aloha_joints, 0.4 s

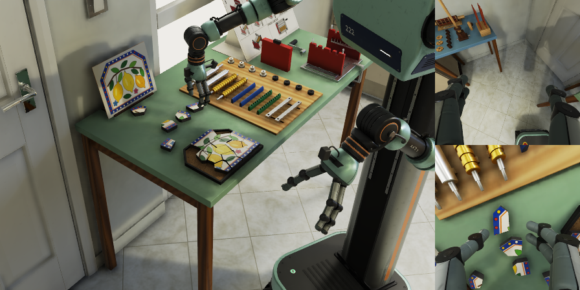R joints -14 53 81 55 -71 -103, 343 -557 62, 0 0 -100, -10 100 0, 62, tips 0 -40 146, 12 39 146, -12 39 146. L joints -11 6 140 3 -83 89, 471 249 299, 71 1 -70, -6 -100 -8, 126, tips 0 75 145, 12 -74 147, -12 -74 147. Torso joints 859. Base. Camera 1039 883 1130, -37 -68 -63, -88 47 2
[-0.194, 0.105, 2.442, 0.051, -1.453, 1.554, 1.00, 0.000, 0.075, 0.145, 0.012, -0.074, 0.147, -0.012, -0.074, 0.147, -0.237, 0.929, 1.418, 0.964, -1.243, -1.797, 0.49, 0.000, -0.040, 0.146, 0.012, 0.039, 0.146, -0.012, 0.039, 0.146, 0.859, 0.000, 0.000, 0.000]

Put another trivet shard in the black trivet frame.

[-0.194, 0.105, 2.442, 0.051, -1.452, 1.554, 1.00, 0.000, 0.075, 0.145, 0.012, -0.074, 0.147, -0.012, -0.074, 0.147, -0.225, 0.934, 1.362, 0.984, -1.227, -1.869, 0.49, 0.000, -0.040, 0.146, 0.012, 0.039, 0.146, -0.012, 0.038, 0.146, 0.859, 0.000, 0.000, 0.000]
